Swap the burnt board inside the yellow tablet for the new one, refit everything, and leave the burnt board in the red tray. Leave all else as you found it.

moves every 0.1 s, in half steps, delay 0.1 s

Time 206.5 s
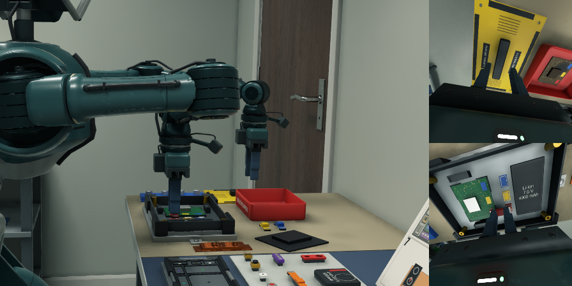C508 R481586579500600500519500402015e500518508 L526582652499600499520500402041e455522677

R500520500
R500518500500498500500
hold
R500512500
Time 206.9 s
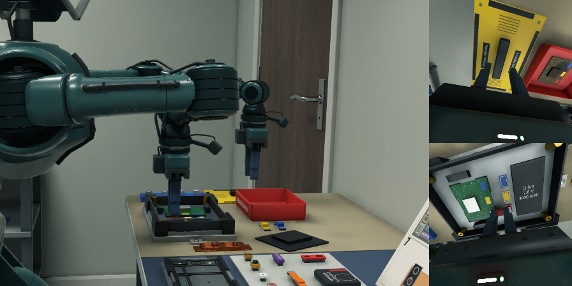C508 R481587579500600500520500402015e500518508 L526582652500600499519500402041e455522676

R500504500500500500500
hold
hold
hold
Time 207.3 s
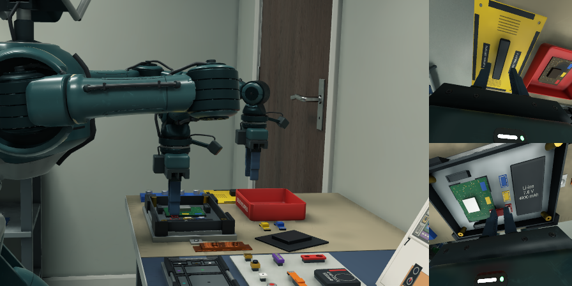C508 R481587579500600500520500402015e500518508 L526582652499600499520500402041e455522677

hold
R500500500
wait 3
R500500500500500500512
hold
hold
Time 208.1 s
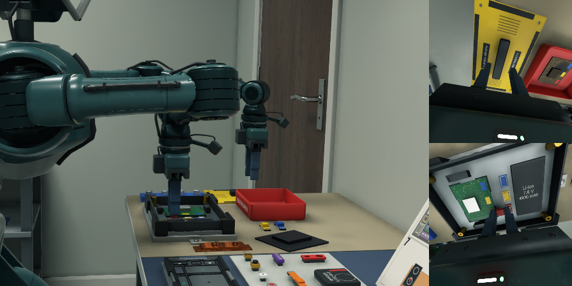C508 R481587579500600500520500402023e500518508 L526582652499600499519500402041e455522677

hold
hold
R500486500
R502468500
R524456502
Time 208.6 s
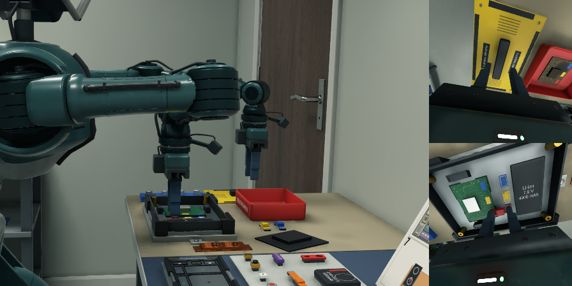C508 R481586579500600500520500402027e500517508 L526582652499600499519500402041e455522677

R550456502
R578472500
R598488501
R608498502
